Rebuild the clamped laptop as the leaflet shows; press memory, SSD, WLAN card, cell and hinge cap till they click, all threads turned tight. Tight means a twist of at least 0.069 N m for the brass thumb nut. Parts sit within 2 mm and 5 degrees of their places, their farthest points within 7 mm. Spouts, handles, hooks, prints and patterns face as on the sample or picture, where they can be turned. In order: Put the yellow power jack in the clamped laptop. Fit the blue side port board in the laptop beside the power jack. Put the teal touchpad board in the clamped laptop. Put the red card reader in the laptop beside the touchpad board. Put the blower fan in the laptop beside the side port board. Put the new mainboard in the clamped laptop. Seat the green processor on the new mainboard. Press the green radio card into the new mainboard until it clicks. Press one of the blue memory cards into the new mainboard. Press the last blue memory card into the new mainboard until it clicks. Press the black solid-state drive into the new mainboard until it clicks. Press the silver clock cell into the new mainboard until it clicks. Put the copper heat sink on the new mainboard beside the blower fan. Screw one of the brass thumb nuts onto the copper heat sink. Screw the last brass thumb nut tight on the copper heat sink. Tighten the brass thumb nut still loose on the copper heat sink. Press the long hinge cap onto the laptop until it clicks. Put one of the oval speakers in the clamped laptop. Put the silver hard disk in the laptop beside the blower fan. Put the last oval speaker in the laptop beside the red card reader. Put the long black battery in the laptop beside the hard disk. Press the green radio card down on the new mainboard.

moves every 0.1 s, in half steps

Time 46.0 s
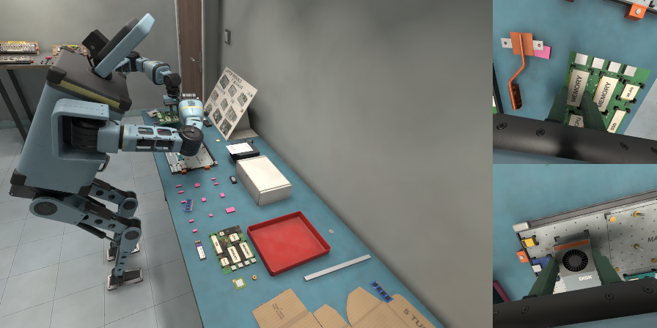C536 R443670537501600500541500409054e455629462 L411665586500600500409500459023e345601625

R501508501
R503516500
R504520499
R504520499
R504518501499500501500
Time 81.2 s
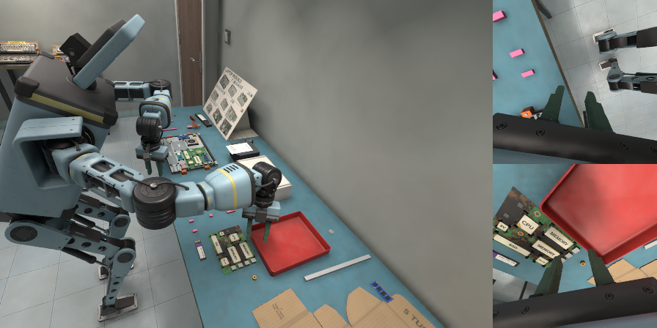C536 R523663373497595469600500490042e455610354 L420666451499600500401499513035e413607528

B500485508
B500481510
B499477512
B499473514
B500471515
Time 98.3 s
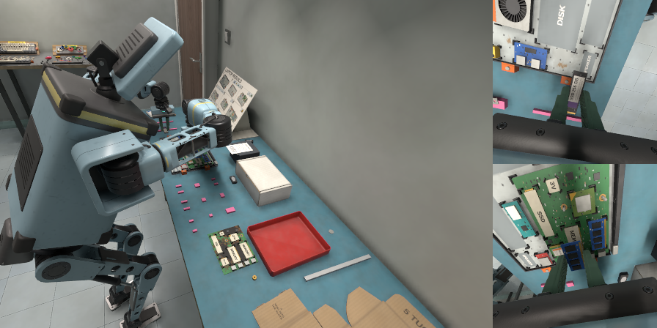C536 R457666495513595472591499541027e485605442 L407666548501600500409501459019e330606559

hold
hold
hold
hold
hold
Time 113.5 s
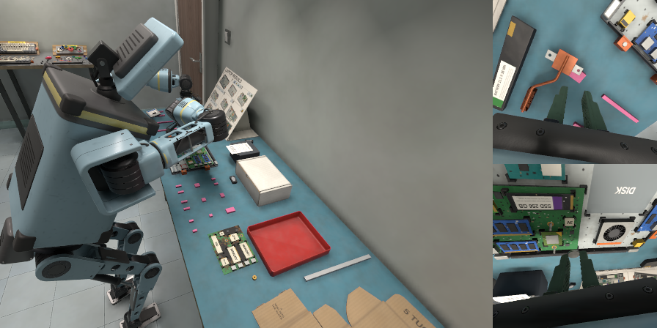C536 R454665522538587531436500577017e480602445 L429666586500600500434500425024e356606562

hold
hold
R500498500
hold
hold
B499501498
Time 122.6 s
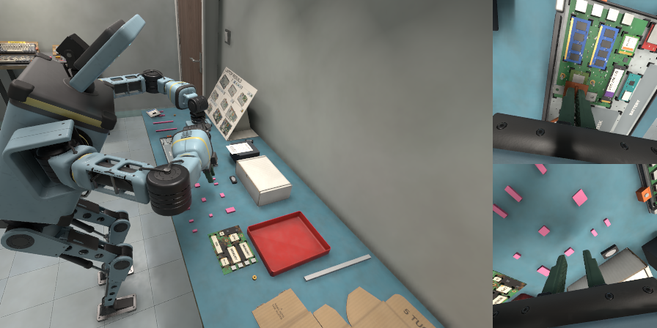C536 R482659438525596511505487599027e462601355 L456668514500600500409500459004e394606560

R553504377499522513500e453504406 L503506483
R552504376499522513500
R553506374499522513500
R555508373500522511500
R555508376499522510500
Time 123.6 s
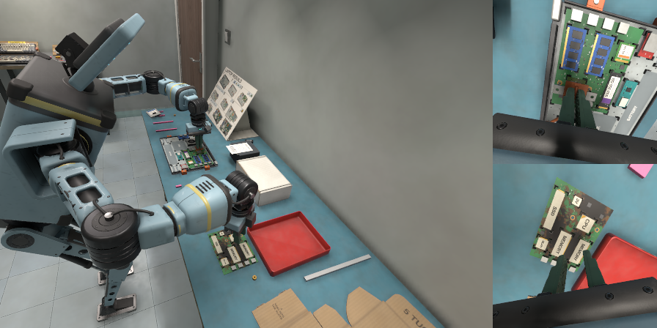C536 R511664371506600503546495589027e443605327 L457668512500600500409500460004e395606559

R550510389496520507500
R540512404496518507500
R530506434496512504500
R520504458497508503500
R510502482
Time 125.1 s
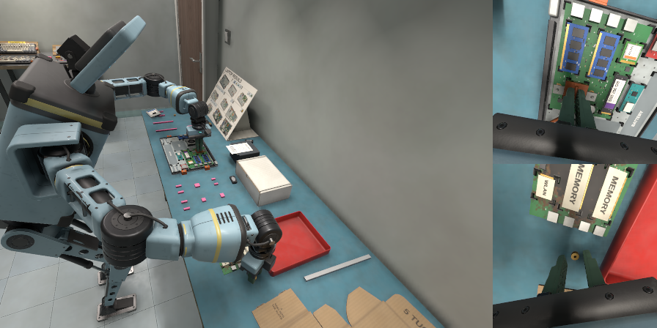C536 R522677350500600500559500581027e448611332 L457673513500600500409500460004e395610559

R500514500 L500504500
hold
L500502500
R500500500500500500473
hold
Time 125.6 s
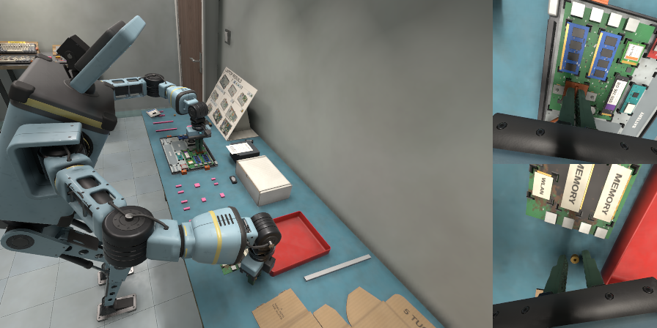C536 R522679350500600500559500581017e448612332 L457674513500600501409501459004e395610559

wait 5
L500500500
hold
L500500500499500499511
hold
hold
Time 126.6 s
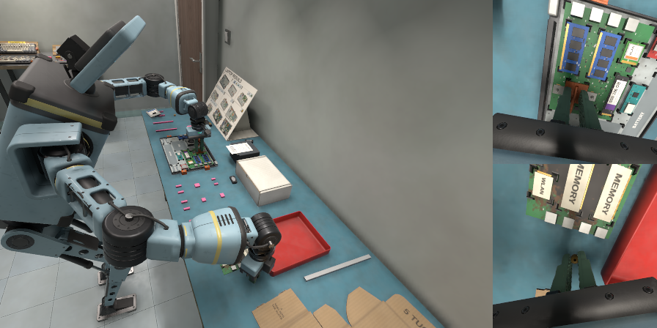C536 R522679350500600500559500581011e448612332 L457674513501600500409501460015e395610559

hold
R501498501
R501494501 L500494500
R500488503 L500488500
R496478507500498500500 L499472504500498500500
R493466518500494500500 L494460511500494500500
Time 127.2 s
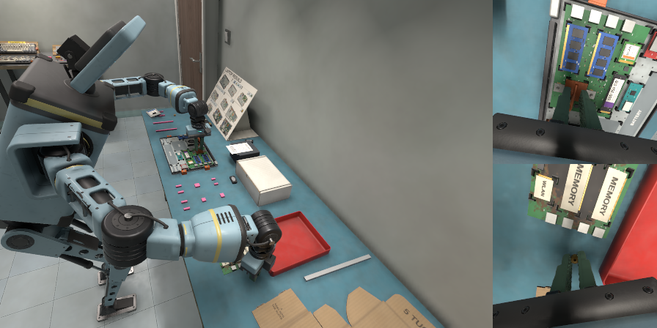C536 R522677351500600500558500581011e447611332 L457671513501600500409501459015e395609560

R486456542500486500500 L487454530500480500500
R476450566501480501500 L474458551500464500512e466476534
R468454590501474501500e503484503 L460468582500446500500e443478551
R464464606500468500500e511484511 L448480601499430501500e422484560
R460476619500464500500e515488518 L444488614499422501500
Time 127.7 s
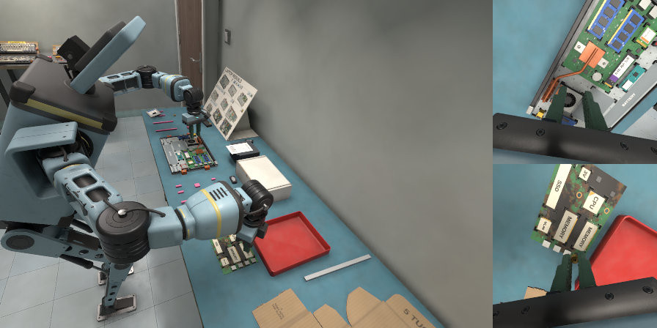C536 R515665370501600500540500592011e448607332 L448661529501600500432501427027e382603571

R457488619499464501500e525496528 L441496620499420501500
R458494620501464501500e529498536 L440500621500418500500
R458498623501462501500e534498545 L438500620501416501500
R458500623501462501500e535498550 L441500620501416501500
R457506621500464500500e536500557 L441508620500418500500
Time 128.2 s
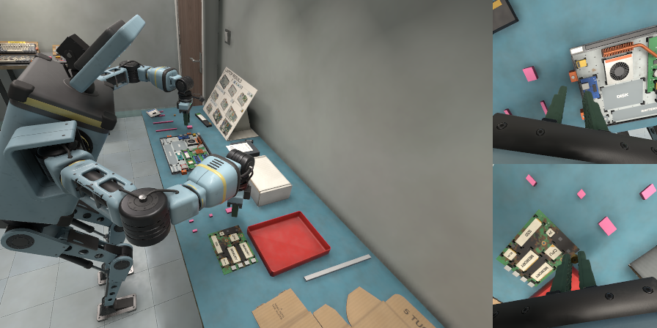C536 R504663403500600500507500600011e456606342 L433660562501600500502500400027e358603582

R457506621500464500500e539502568 L437514621499416501500
R460498624503462500500e538498575 L441506620500418500500
R457506621501462501500e536502582 L440518621501418501500
R458504623500464500500e533498591 L441518620501418501500
R460504621500464500500e528500594 L440520618500418500500
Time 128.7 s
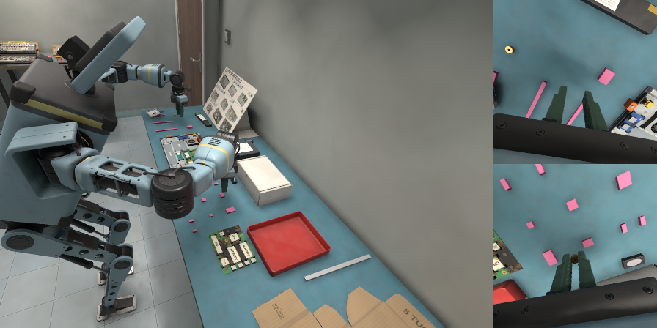C536 R492665436500600500473500596011e465606363 L416664594500600500571500430027e339606586

R458504623501462499500e522498599 L441522617500418500500
R457504621501462499500 L447520606500428500500
R457504621500462500500 L456518592501438501500
R460506621501464501500 L468514565501456501500
R460504621501464501500e492502612 L483508539503474500500
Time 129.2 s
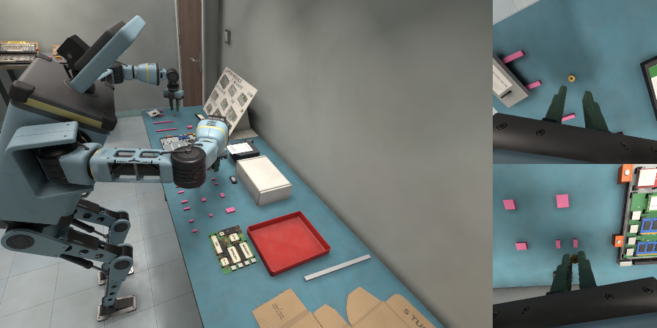C536 R480666468500600500441500581011e469607392 L403669620500600499599500484027e334608586

R458504623501464499500e484500614 L490502518501488499500
R458502623501464499500e474502619 L497500506500496500500
R458506620501462499500e465506616 L500500500
R460508619501464499500e454506616
R464510606501468499500
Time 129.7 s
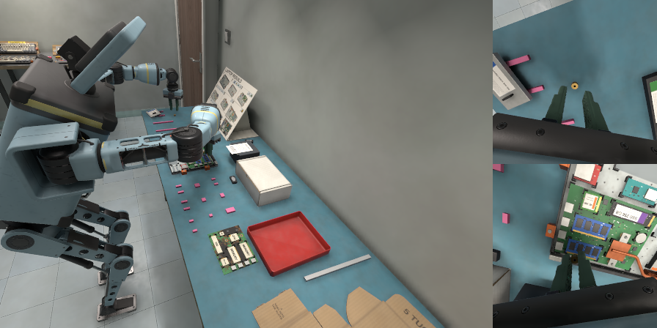C536 R469667501500600500417500556011e460608424 L402670622500600500599500490027e334608586

R471508590501472499500
R478510563500480500500
R487506538500488500500
R496502518
hold
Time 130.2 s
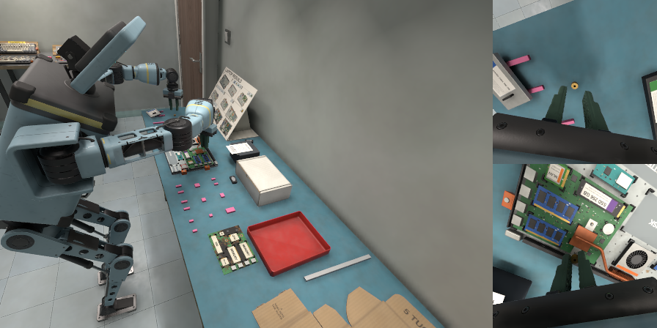C536 R463669516500600500409500542011e450611440 L402669622500600500599500489027e334608586

hold
hold
hold
R501506499 L500514500
R501510499 L500528500
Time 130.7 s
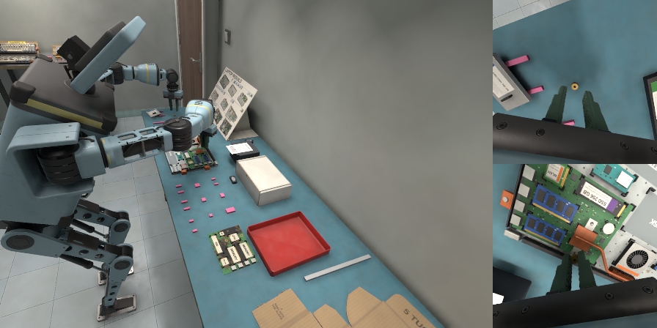C536 R463670516500600500409500542011e450611440 L402671622500600500599500489027e334609586

R501516499 L500538500
R501518499 L500540500
R500516500 L500532500501500499500
R500510500 L500518500
L500508500
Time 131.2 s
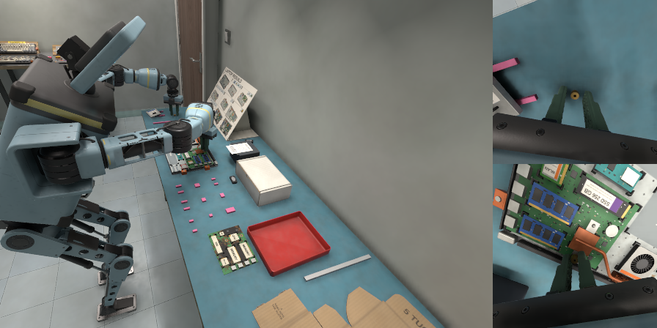C536 R463673516500600500409500542011e450613440 L402679622501600500599500489027e334611586

hold
hold
L501500501500500500473
hold
hold
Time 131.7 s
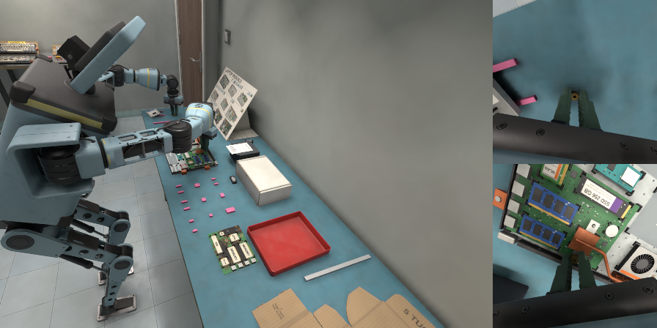C536 R463673516500600500409500542011e450613440 L402679622501600500599499489012e335611586

hold
hold
hold
R501504499500548500505e501496499
R501504499500598500500
R501504499500618500500 L500500500
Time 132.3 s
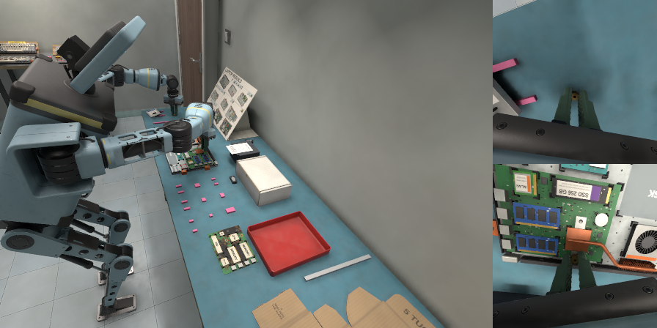C536 R463673516500600500437500578012e450612440 L402679622501600500599499489012e335611586

R503504500500620500500e500500500
R501504499500620500500
R503504497500620500500
R503504497499620501500e500500500
R503504497499620501500
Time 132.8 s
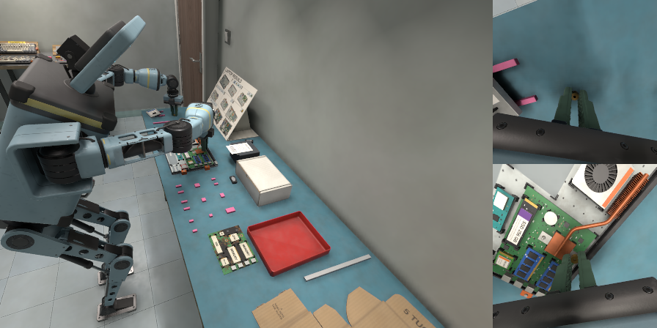C536 R463673516500600501540499592012e450612440 L402679622501600500599499489012e335611586

R503504497499620501500
R503504497499620501500e500498503
R503504497499622501500
R503504497497620500500
R503502497497620500500
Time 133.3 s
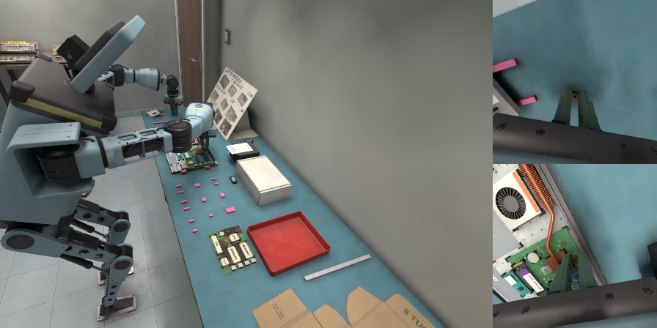C536 R463673516500600501600500507012e450612440 L402679622501600500599500489012e335611586

R503502497499620501500e500498503
R501502496499622501500
R501502496499622501500
R500502497499620501500e500498503
R500502497499620501500
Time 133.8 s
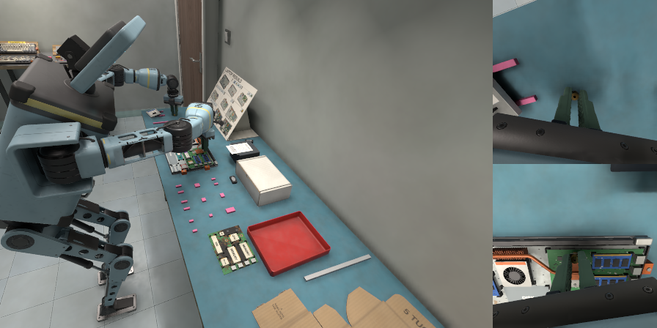C536 R464673516500600501551500414012e450612440 L402679622501600500599499489012e335611586

R500502497499620501500
R500502497499620501500e500500500
R500502497499620501500
R501502499500620500500
R501502499500620500500e501498501
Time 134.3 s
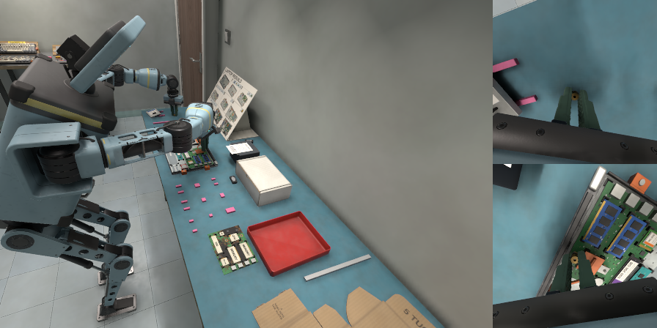C536 R464673516500600501447501415012e450612440 L402679622501600500599499489012e335611586

R501502499499620501500
R501502499499620501500
R501502499500610500500e501498501
R501502499500570500500
R501502499500526500500
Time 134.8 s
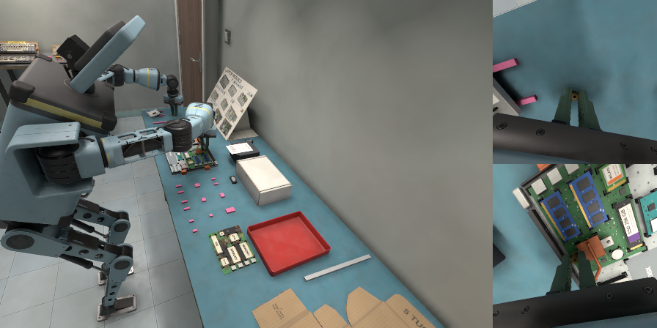C536 R463673516500600501401500485012e450612440 L402679622501600500599499489012e335611586

hold
hold
R501502499500452500510
R501502499499404499508
R501502499499384499500e499500501
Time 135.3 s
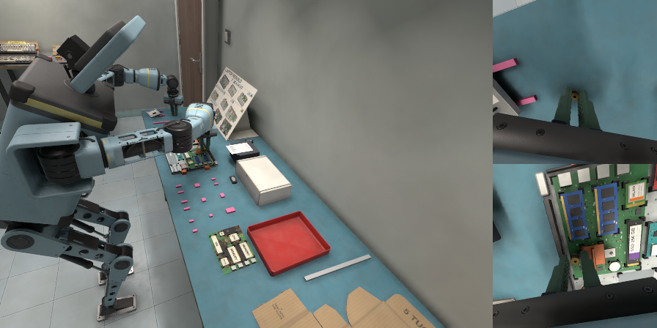C536 R464673516500600500416500445020e450612440 L402679622500600500599500489012e335611586

R499500501500382500500
R499498501500384500500
R500500500500384500500e500498500
R500500500500384500500
R500500500500384500500
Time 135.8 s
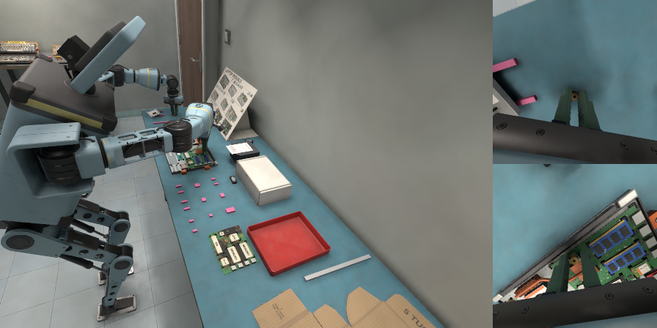C536 R464673516500600500509500400020e450612440 L402679622501600500599500489012e335611586

R500500500500384500500e500498500
R500500500500386500500
R500498500500384500500
R500500500500384500500
R501500501500384500500e497498500
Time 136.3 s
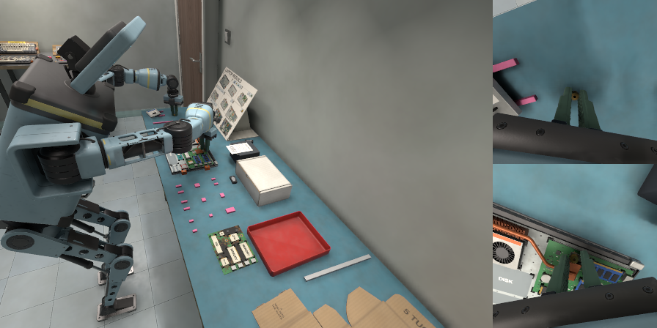C536 R464673516500600500591500459020e450613440 L402679622501600500599499489012e335611586

R500502500500384500500
R500500500500384500500
R500502500500384500500e500498497
R500500500500384500500
R500498500501384499500
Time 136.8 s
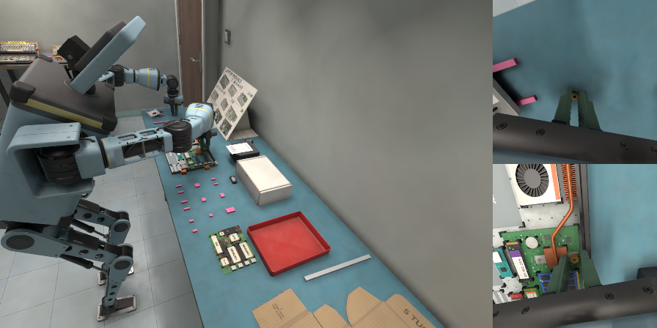C536 R464673516500600500579500561020e450612440 L402679622500600500599500489012e335611586

R500498500501384499500
R501500499500386500500e500496500
R500502500500386500500
R499500501500384500500
R500500500500384500500
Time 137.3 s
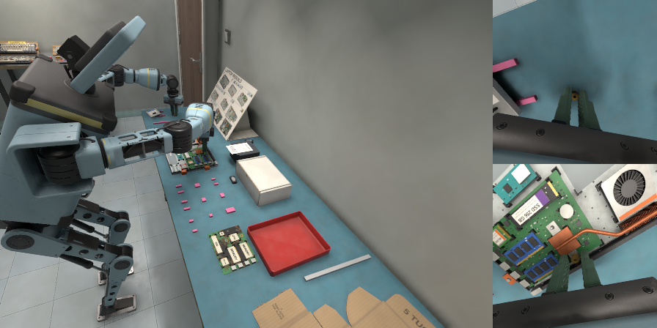C536 R464673516500600500485500599020e450613440 L402679622501600500599500489012e335611586

R500500500500384500500e499496501
R500500500501384499500
R500500500501384499500
R500502500500386500500
R500500500500418500500e500496500
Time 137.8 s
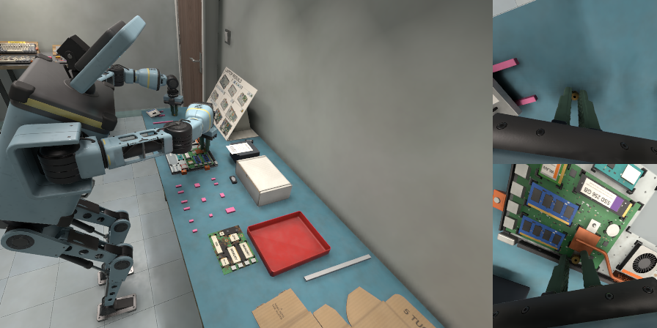C536 R464673516500600500407500537020e450613440 L402679622500600500599500489012e335611586

R500500500500464500500
hold
hold
R500500500500548500489
R500500500500596500500
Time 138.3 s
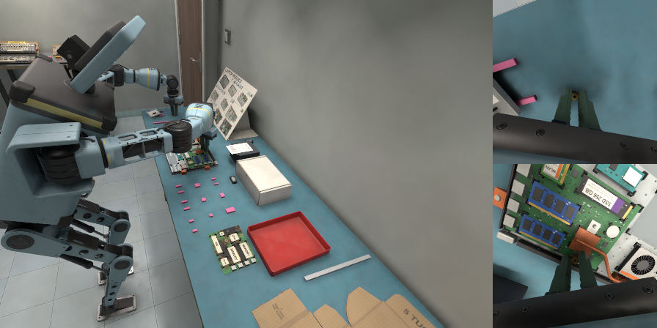C536 R463673516500600500414500551012e450613440 L402679622501600500599500489012e335611586

R501500499500614500500e501498501
R503500500500616500500
R503500500500616500500
R503500500500616500496e500498500
R501500499499616501500
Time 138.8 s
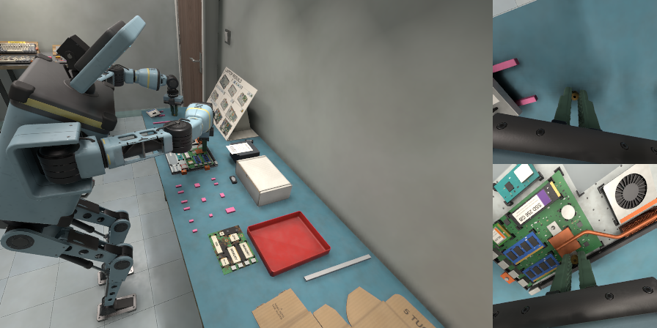C536 R463673516500600500503500600012e450613440 L402679622501600500599500489012e335611586

R503500497499616501500
R503500497500616500500e503494497
R503500497500616500500
R503500497499616501500
R503500497499616501500
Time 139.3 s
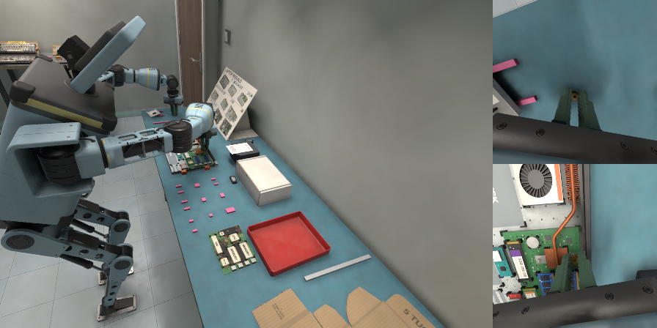C536 R463673516500600501589500546012e450613440 L402679622501600500599499489012e335611586

R503500497499616501500e500498500
R503500497499616501500
R503500497499616501500
R501500496499616501500e501498499
R501500496499616501500
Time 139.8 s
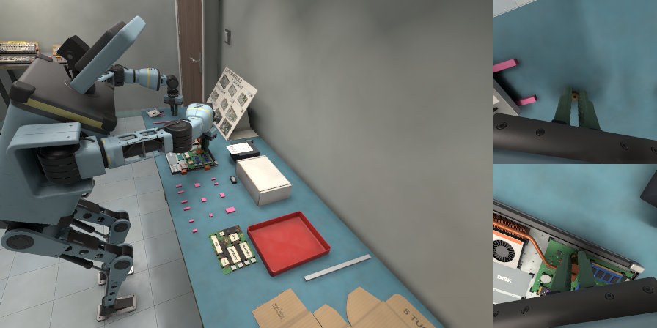C536 R464673516500600501583500444012e450613440 L402679622501600500599499489012e335611586

R500498497499616501500
R500498497499616501500e500498500
R500498497499616501500
R500498497499616501500
R500498497499616501500e499496501
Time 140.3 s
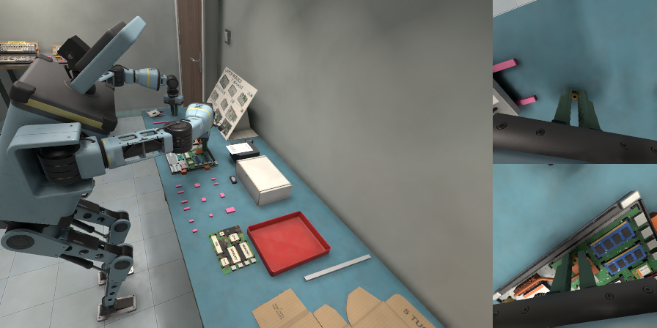C536 R464674516500600500490500400012e450613440 L402679622501600500599500489012e335611586

R500498497499616501500
R501498499499616501500
R501498499500614500500e501496499
R501498499500616500500
R501498499500616500500
